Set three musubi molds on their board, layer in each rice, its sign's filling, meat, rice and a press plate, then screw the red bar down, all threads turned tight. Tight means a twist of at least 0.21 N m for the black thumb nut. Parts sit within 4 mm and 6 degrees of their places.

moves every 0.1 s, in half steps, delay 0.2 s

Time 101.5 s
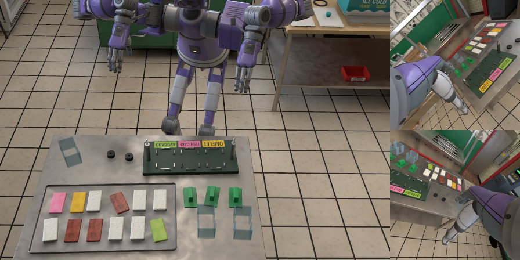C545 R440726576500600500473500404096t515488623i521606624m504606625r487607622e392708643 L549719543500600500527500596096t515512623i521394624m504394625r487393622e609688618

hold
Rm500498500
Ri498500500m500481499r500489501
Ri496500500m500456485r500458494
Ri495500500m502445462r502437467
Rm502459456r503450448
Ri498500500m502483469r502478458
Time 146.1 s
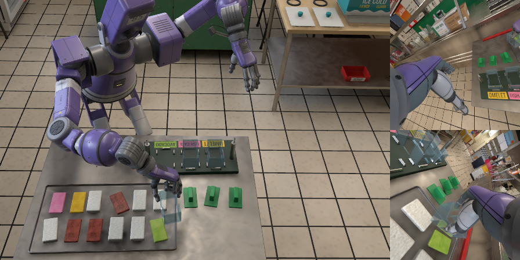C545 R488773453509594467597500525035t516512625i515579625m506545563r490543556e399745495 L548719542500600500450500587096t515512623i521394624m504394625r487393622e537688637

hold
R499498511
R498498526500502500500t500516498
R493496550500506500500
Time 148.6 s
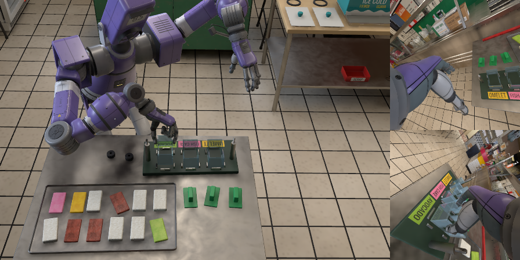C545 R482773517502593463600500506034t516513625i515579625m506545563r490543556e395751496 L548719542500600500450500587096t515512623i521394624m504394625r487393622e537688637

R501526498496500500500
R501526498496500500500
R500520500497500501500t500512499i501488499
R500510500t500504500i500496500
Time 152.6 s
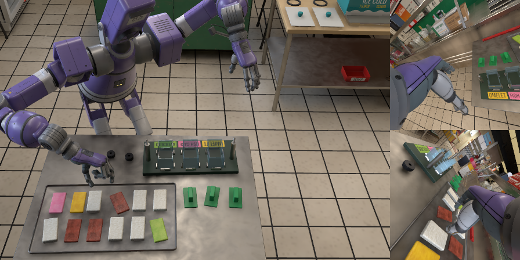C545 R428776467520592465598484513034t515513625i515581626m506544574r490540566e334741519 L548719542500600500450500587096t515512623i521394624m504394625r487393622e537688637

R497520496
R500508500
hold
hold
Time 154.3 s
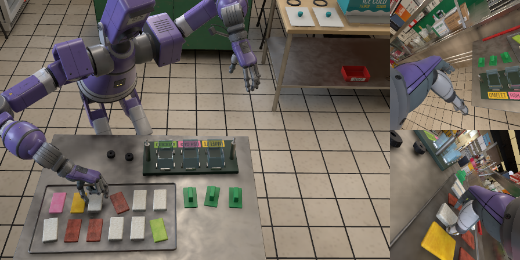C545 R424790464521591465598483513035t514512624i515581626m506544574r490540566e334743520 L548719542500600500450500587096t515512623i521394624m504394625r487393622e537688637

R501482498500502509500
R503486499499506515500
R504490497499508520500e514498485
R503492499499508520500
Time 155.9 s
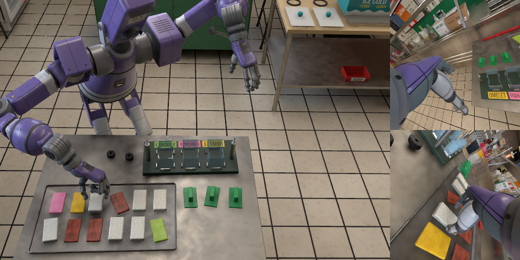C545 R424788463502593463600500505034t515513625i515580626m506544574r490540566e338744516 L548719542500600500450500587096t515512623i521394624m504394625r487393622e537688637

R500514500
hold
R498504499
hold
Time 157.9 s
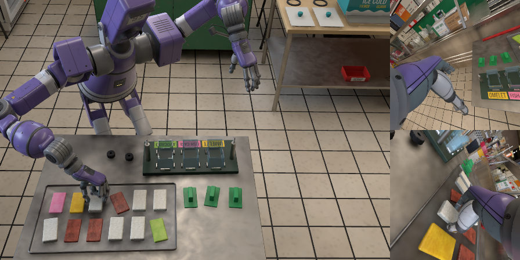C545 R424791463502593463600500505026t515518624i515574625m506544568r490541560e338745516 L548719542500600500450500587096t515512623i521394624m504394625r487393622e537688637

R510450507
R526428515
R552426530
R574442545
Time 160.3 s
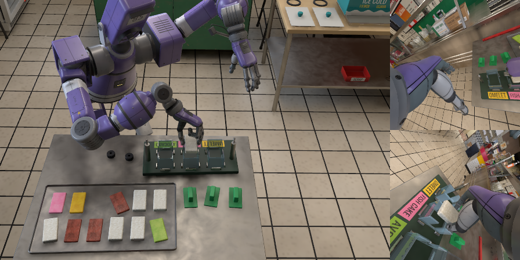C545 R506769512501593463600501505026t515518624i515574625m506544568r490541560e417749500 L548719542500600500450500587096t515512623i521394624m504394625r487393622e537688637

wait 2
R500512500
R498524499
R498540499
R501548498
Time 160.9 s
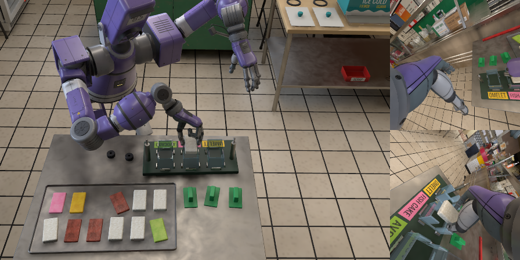C545 R506770512502593463600500505026t515518624i515574625m506544568r490541560e416749500 L548719542500600500450500587096t515512623i521394624m504394625r487393622e537688637

R500554500
R500554500
R500546500
R500532500t500504500i500496500
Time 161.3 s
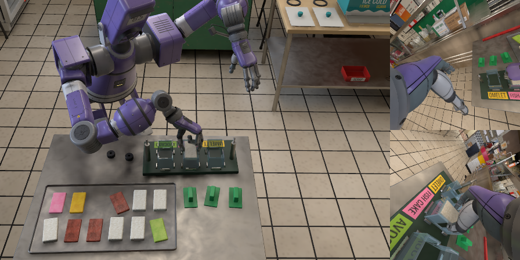C545 R505779512501593463600500505026t515518624i515574625m506544568r490541560e414755501 L548719542500600500450500587096t515512623i521394624m504394625r487393622e537688637

R500518500t500501500i500499500
Rt500499500i500501500
Rt500499500i500501500
Rt500498500i500502500
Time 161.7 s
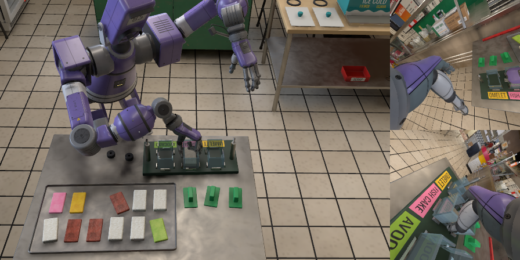C545 R505786512502593463600500505026t515518624i515574626m506544568r490541560e413759502 L548719542500600500450500587096t515512623i521394624m504394625r487393622e537688637

Rt500497500i500502500
Rt500496500i500504500
Rt500498500
Rt500499500
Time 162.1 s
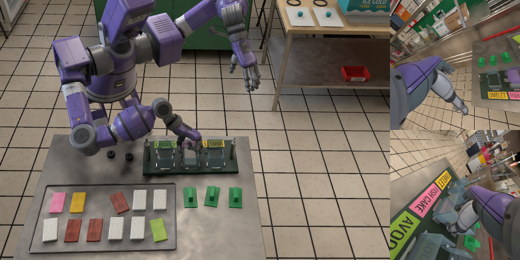C545 R505786512502593463600500505030t515515624i515577626m506544568r490541560e413759502 L548719542500600500450500587096t515512623i521394624m504394625r487393622e537688637

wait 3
R500500500
hold
hold
R500488500
R500472500
R500444500m500500501r500500502
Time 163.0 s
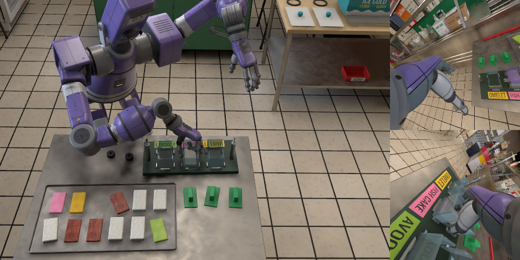C545 R505786512502593463600500505034t515513624i515580626m506544568r490541560e413759502 L548719542500600500450500587096t515512623i521394624m504394625r487393622e537688637

R500422500i500501500m500500504r500499503e514450489
R498404495m500500505r500499504
R490400484m500500504r500499503
R475422456m500500503r500500503
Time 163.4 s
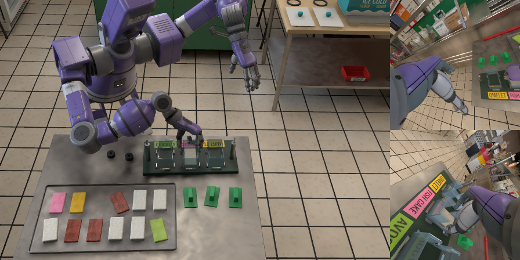C545 R505779512502593463600500505034t515513624i515580626m506544568r490541561e415753500 L548719542500600500450500587096t515512623i521394624m504394625r487393622e537688637

R459452429
R450488411
R449512408
R448526406
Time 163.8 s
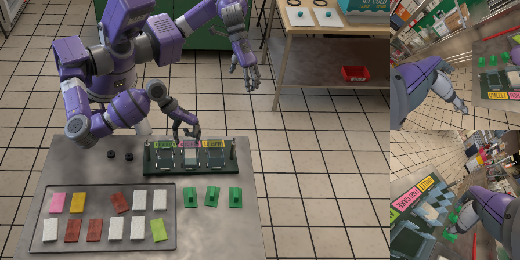C545 R502761506502593463600500505034t515513624i515581626m506543573r490540565e411744497 L548719542500600500450500587096t515512623i521394624m504394625r487393622e537688637

R447526403
R448528406
R446526405e445506500
R447526407e451502500
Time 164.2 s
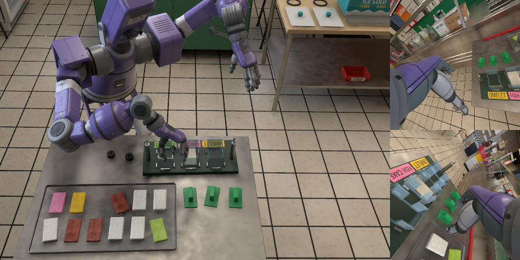C545 R490764484502593463600500505034t515513624i515581626m506544574r490540566e397747495 L548719542500600500450500587096t515512623i521394624m504394625r487393622e537689637

R446526405
R447526407
R447526407
R446526405
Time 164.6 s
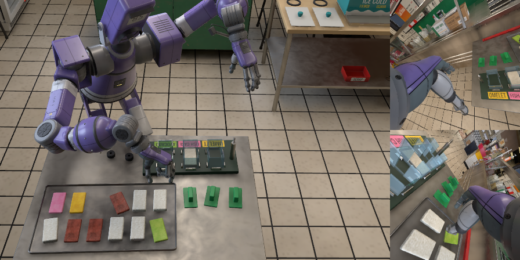C545 R480769467502593463600500505034t515513624i515581626m506544574r490540566e387749495 L548719542500600500450500587096t515512623i521394624m504394625r487393622e537688637

R449528408
R453530415
R462534432
R477534460
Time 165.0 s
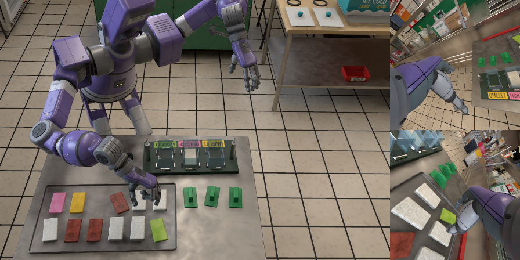C545 R468775445502593464600500505034t515513624i515581626m506544574r490540566e383750496 L548719542500600500450500587096t515512623i521394624m504394625r487393622e537688637

R490528484
R499518497
hold
hold
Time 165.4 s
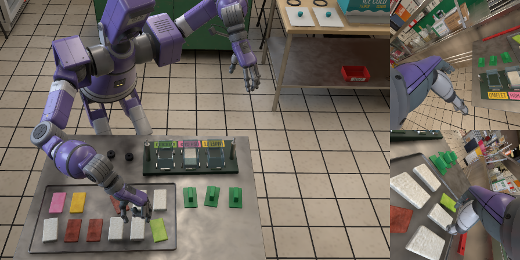C545 R463781436502593464600500505034t515513624i515581626m506544574r490540566e384751496 L548719542500600500450500587096t515512623i521394624m504394625r487393622e537688637

hold
hold
Re495486497
Re489474495
Re487466494
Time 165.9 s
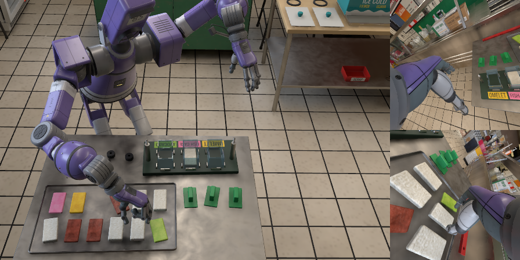C545 R463782436502593463600500505034t515513624i515581626m506544574r490540566e384752496 L548719542500600500450500587096t515512623i521394624m504394625r487393622e537688637

R500500500e487466496
Re489464495
Re491466496
Re495472497
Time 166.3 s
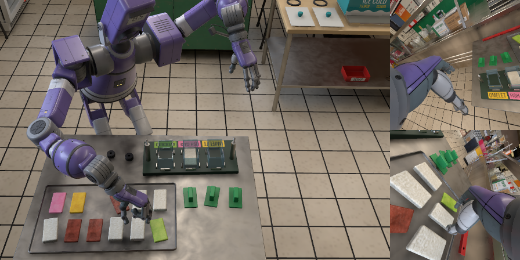C545 R463782436501593463600500505034t515513624i515581626m506544574r490540566e381746495 L548719542500600500450500587096t515512623i521394624m504394625r487393622e537688637

hold
hold
hold
hold
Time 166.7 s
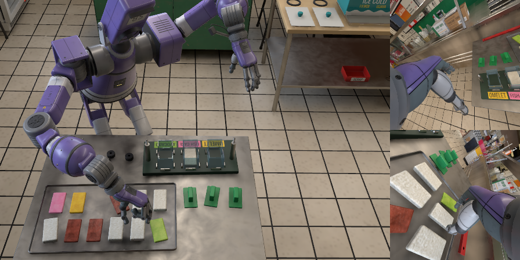C545 R463782436502593463600500505034t515513624i515581626m506544574r490540566e380740495 L548719542500600500450500587096t515512623i521394624m504394625r487393622e537688637

R499508502
R499518502500502500500
R499532502
R499540502t500503500i500497500
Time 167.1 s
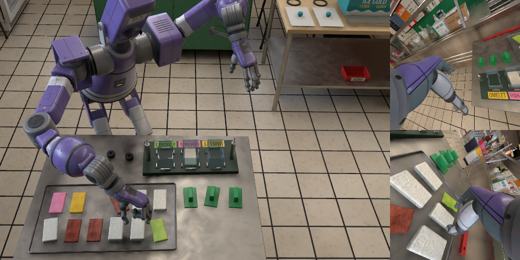C545 R463783436502593463600500505034t515513624i515581626m506544574r490540566e380741495 L548719542500600500450500587096t515512623i521394624m504394625r487393622e537688637

R499536502t500505500i500495500
R500524500i500495500
R500512500t500504500i500495500
Rt500504500i500495500
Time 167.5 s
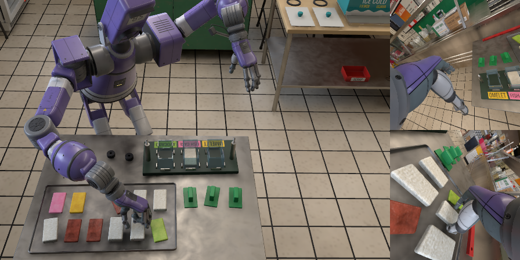C545 R462790436501593463600500504031t515515624i515578626m506544574r490540566e380744495 L548719542500600500450500587096t515512623i521394624m504394625r487393622e537688637

Rt500502500i500496500
Rt500504499i500495499m500500497r500500497
Rt501506499i501494499
Rm500500497r500500497
Rm500500497r500500497
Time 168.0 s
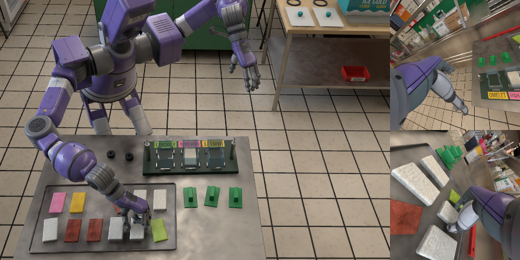C545 R463791436501593463600500504027t515517624i515575626m506544573r490540565e380744495 L548719542500600500450500587096t515512623i521394624m504394625r487393622e537688637

Ri500495499m500500497
Rm500500497r500501498
R500498500
R500494500
R502486501
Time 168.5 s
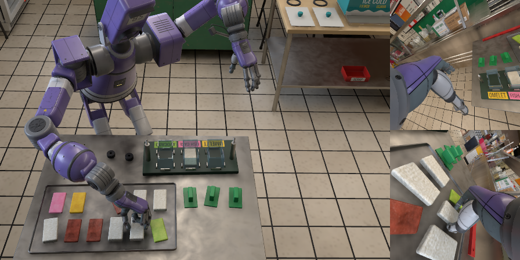C545 R462791436501593463600500504026t515518624i515574625m506544568r490541561e380745495 L548719542500600500450500587096t515512623i521394624m504394625r487393622e537688637

R504476502
R510454512
R520436523e500466496
R540438546e507466495
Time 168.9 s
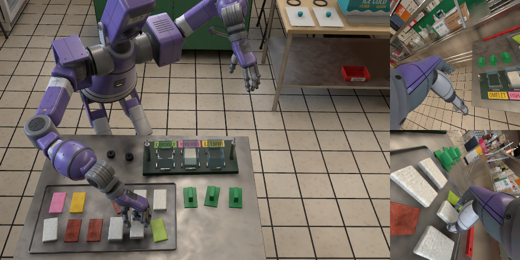C545 R463788437501593463600500504026t515518624i515574625m506544567r490541560e380744495 L548719542500600500450500587096t515512623i521394624m504394625r487393622e537688637

R557458566e515476496
R569474578e524484496
R571480582e533490496
R572484584e538490496
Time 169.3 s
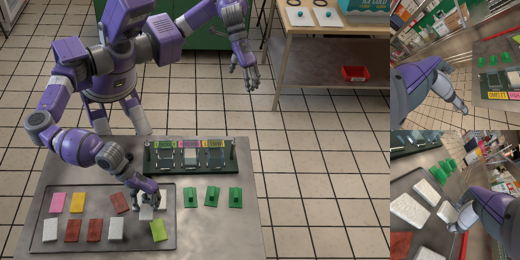C545 R470778445501593463600500504026t515518624i515574625m506544567r490541560e381738494 L548719542500600500450500587096t515512623i521394624m504394625r487393622e537688637

R572482584e544488497
R570486583e547488499
R571482582501498498500t499506500r500500499e555488500
R570486581e564488502
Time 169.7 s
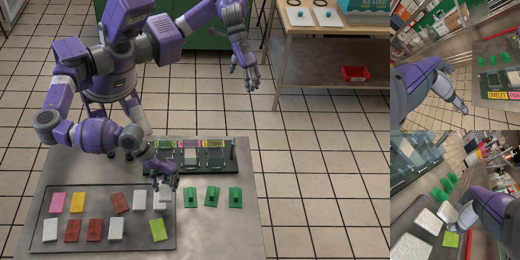C545 R485774462501593463600500504026t515518624i515574625m506544567r490541560e389735494 L548719542500600500450500587096t515512623i521394624m504394625r487393622e537688637

R571484582e566488506
R571484582e569486509
R572482584
R572486584
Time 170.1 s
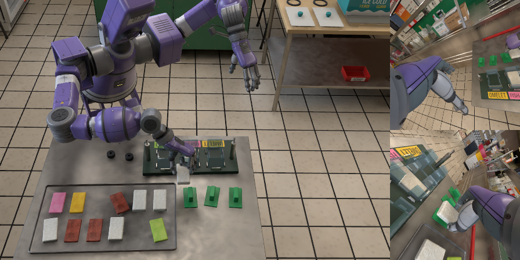C545 R501770481502593463600500505026t514518625i515574625m506544567r490541559e401733494 L548719542500600500450500587096t515512623i521394624m504394625r487393622e537688637

R571484582
R572484584
R571484582e579482534
R564492574500498500500e572484535
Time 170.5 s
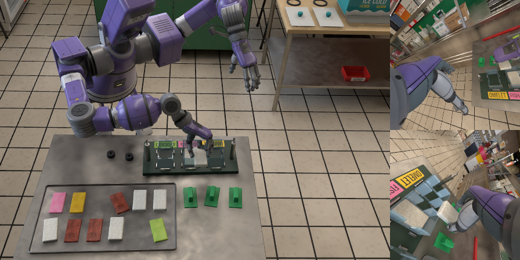C545 R516767498502593463600500505026t514518625i515574625m506544567r490541559e416730498 L548719542500600500450500587096t515512623i521394624m504394625r487393622e537688637

R554502562
R533518538
R513522515
R501516503
